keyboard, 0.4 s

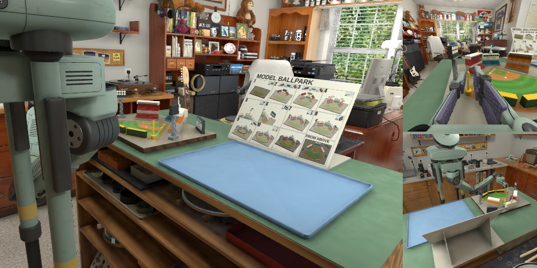R -404 253 1262, 83 6 56, 56 0 -83, 16. Base. Camera 349, 1 27 96, 100 -5 0

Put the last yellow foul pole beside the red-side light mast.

> a18 r59 s24 k6 j9
